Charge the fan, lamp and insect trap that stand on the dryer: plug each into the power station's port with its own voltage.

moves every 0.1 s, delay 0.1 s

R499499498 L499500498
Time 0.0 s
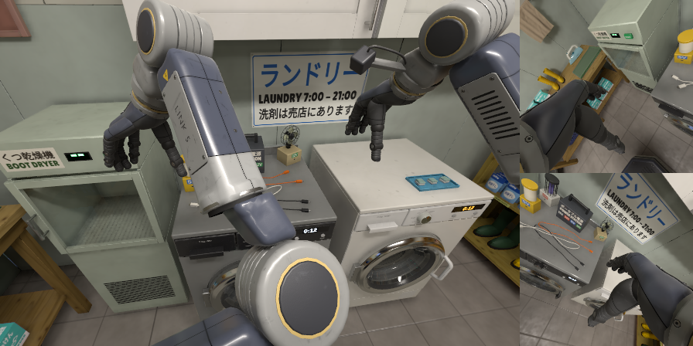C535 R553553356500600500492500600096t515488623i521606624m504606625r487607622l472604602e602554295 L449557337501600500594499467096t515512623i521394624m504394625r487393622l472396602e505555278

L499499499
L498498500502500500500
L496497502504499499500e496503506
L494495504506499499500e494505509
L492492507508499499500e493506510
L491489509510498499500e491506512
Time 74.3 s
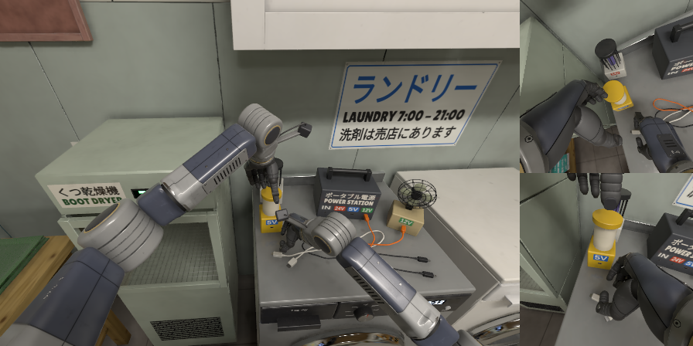C535 R514637356456590507514499599011t517528606i518565607m506544574r490540566l479539560e586621275 L507595373516598486519483403080t515501625i521406625m504406626r487405622l472404606e445569308

R496522497500499502500 L504482530512508510500
R498520498500499501500 L504484529511508509500
R498515498500500501500 L502489522509506507500
R499510498 L501494514506503504500
L500498506503501501500
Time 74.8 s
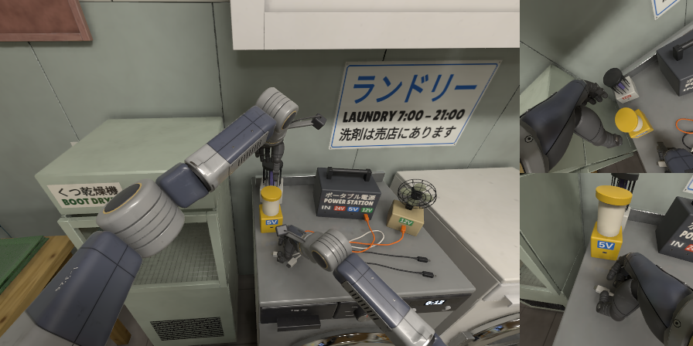C535 R513647356453588506513500599012t517528606i517566607m506544575r490540566l479539560e583625269 L508588387500600501508501400080t515501624i521406625m504406626r487405622l472404607e455561308

hold
R499499499
hold
R499500499
R500503499
R500507499
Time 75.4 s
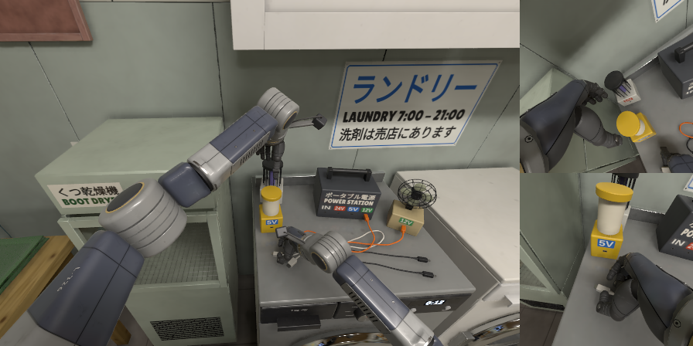C535 R513648356453588506513500599012t517528606i517566607m506544575r490540566l479539560e583626269 L508588387500600502508502400080t515501624i521406625m504406626r487405622l472404607e455561308

R500510499
R499512499
R499510499
R500507499
hold
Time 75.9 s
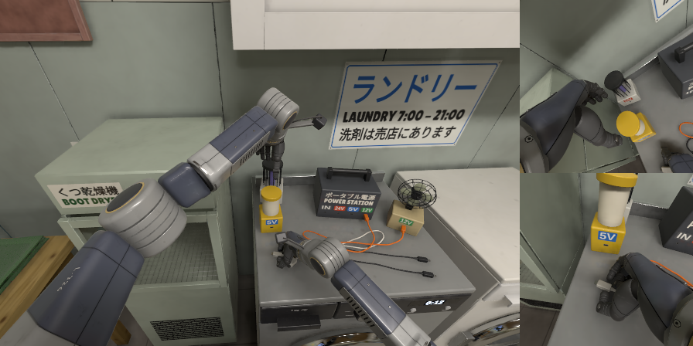C535 R513653356453588506513500599012t517528606i517566607m506544575r490540566l479539560e582627266 L508589387500600502508502400080t515501624i521406625m504406626r487405622l472404607e455561308

R500502499
Rt500499500l500499500e502498502 L499499499
Ri500501501
hold
Rt499504501i500497501
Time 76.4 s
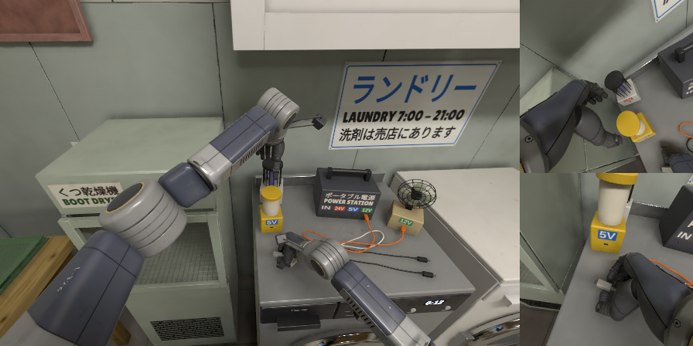C535 R513653356453588506513500599012t518527606i518566607m506544575r490540566l479539560e582627267 L508589388500600502508502400080t515501624i521406625m504406626r487405622l472404607e455561308

Ri500496501
Ri500495500
Rt500503500i501495500
Ri501495500
Rt500503500i501495500
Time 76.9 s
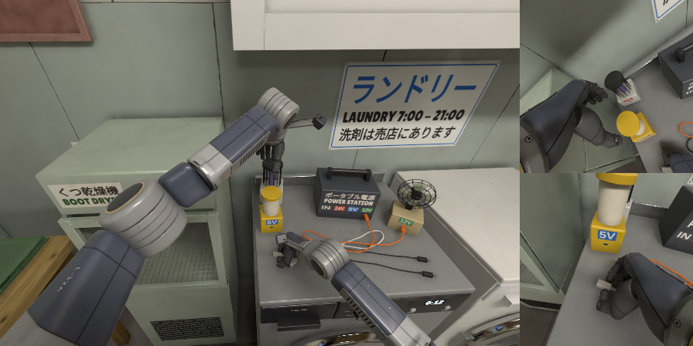C535 R513653356453588506513500599005t518532606i518560608m506544575r490540566l478539560e582627267 L508588388500600502508502400080t515501624i521406625m504406626r487405622l472404607e455561308

Rt499503500i500495500
Rt499502499i500497499
Rt500509496i501491495m500500497r500500498l501501498
Rt501516491i503485490r500500497
Rt502518490i504483489m500500497l501500497
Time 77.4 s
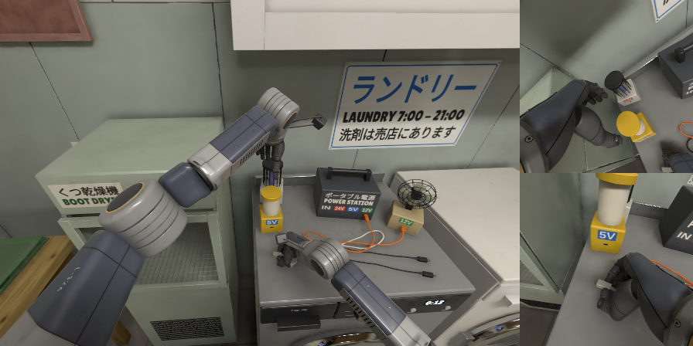C535 R513653356453588507513500599002t518533606i518557608m507544573r490540565l479539559e582627267 L508588388500600502508502400080t515501624i521406625m504406626r487405622l472404607e455561308

Rt502518490m500500497r500500497l501500497
Rm500500497r500500497
Ri504482489m500500497l500500498
Rm500500497r500501497l500500498
R499501498 Lt500504500i500496500m500495500r500496500l500497499
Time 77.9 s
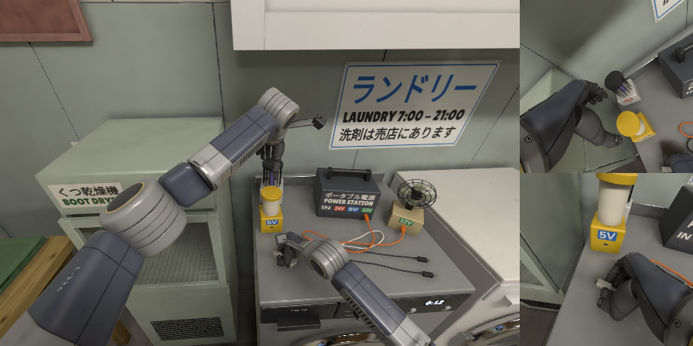C535 R513653356453588507513500599002t518534606i518557608m507544568r490540561l479539555e582627267 L508588388500600502508502400080t515501624i521406625m504406626r487405622l472404607e455561308

R499495498500501500500t502519489i504482488m500500497r500501497l500501498 L499501499
R499488499500503500500 L499503499
R498484502500509500500t502518490i504483489m500500497r500501498l500501498 L499506498
R497484504500515500500t501513493i503487492m500500497r500501498l500501498 L499507498
R497490504500518501500t500509496i502490495m500501498 L499507498
